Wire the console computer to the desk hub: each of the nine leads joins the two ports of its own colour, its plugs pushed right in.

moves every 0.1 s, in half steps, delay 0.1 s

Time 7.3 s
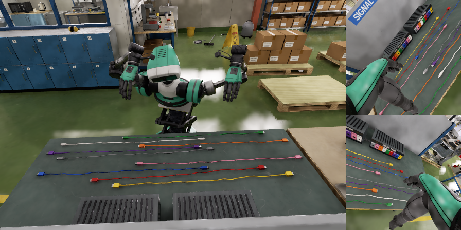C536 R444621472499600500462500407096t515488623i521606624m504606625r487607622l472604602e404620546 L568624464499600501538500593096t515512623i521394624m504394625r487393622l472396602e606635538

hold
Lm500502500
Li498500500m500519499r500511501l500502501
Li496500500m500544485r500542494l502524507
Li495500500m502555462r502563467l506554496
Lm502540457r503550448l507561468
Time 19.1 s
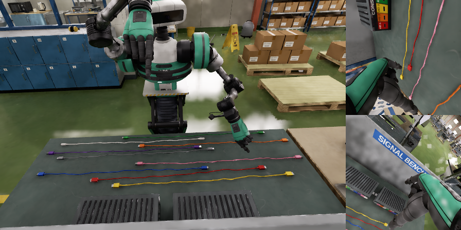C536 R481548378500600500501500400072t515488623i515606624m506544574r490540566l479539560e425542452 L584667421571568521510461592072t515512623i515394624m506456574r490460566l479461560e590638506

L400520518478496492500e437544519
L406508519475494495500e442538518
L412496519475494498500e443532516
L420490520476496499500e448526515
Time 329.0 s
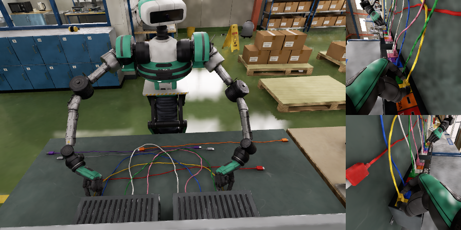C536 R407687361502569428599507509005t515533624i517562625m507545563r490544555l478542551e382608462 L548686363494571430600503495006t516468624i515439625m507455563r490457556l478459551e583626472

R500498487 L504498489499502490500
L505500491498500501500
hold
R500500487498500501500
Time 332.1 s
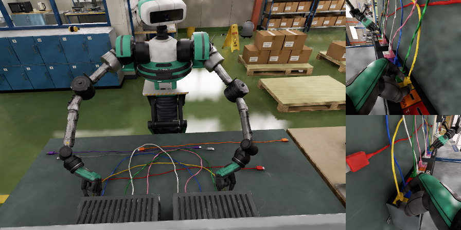C536 R407686359503569428598514517005t518533624i515562625m507545563r490544555l478542551e386608459 L548685360496571429599493487005t520467624i516439625m507455563r490457556l478459551e580624467

Rt502534484i507467483
R504506483
R506506482
hold
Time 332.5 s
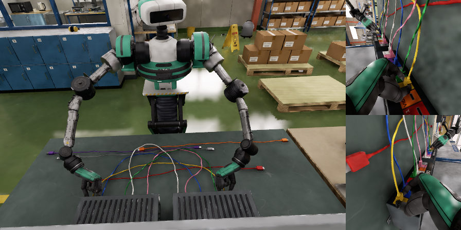C536 R407686359503569428598514517005t519533624i515562625m507545563r490544555l478542551e386608459 L548685360496571429599493487005t520467624i516439625m507455563r490457556l478459551e580624467

hold
R503506482
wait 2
R505504481499506498500 L502504490501496502500
R506504479499508496500t501536482i507466482 L501504489501494504500
R506504479499510493500 L503504487500492506500
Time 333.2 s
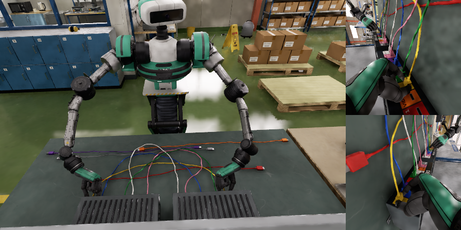C536 R407686359503569428598513516005t520533624i515562625m507545563r490544555l478542551e386608459 L548685360496571430599494488005t520467624i516439625m507455563r490457556l478459551e580624467

R505504478499510493500 L503504487500492506500
R505506478499508493500 L503504487500492506500
R505506478498508494500 L503504487500492506500
R506504476499508496500 L501504486500494506500
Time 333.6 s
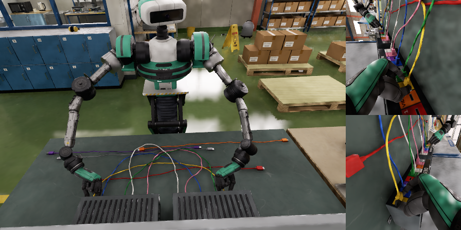C536 R407686359503569428599507511005t521533624i516562625m507545563r490544555l478542551e386609460 L548685360496571429600499493005t520467624i516439625m507455563r490457556l478459551e580625468

R506504476499506496500 L501502486500494503500
L501502486500496503500
R505504478
hold
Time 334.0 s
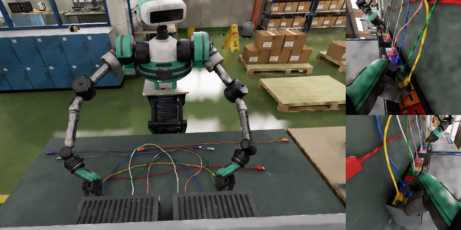C536 R407686359502570428599506509005t521533624i516562625m507545563r490544555l478542551e386609460 L548685360496571430600501495005t520467624i516439625m507455563r490457556l478459551e580625469

hold
Rt500537482i507465482
R505504475498500501500 L503502485499500498500i507536480
R504504473
R504504473498500501500
